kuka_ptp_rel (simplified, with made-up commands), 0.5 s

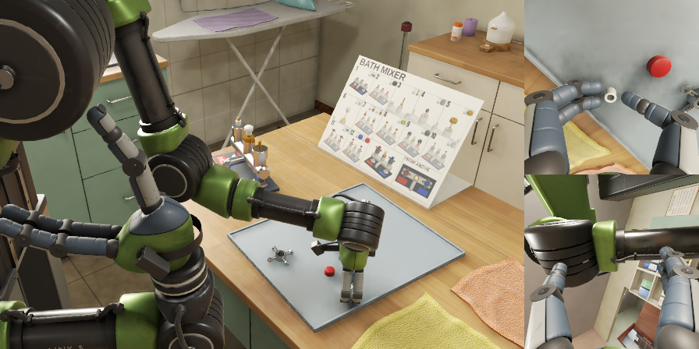R joints 2 -44 135 0 95 0, 76 -221 1404, -72 3 69, -69 2 -72, 126, tips 0 -75 146, 12 74 147, -12 74 147. L joints -21 8 77 -40 -91 -81, 493 135 867, 0 0 -100, 23 97 0, 24, tips 0 21 129, 12 -20 131, -12 -20 131. Torso joints 783. Base. Camera 220 -660 1666, 10 84 -53, 99 -11 0

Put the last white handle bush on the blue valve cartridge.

L: GRIP(7.3)
L: SET_thumb({thumb_x 0.0, thumb_y -8.3, thumb_z -0.2})
L: SET_index({index_x 0.0, index_y 8.9, index_z 0.1})
L: SET_middle({middle_x 0.0, middle_y 8.9, middle_z 0.1})
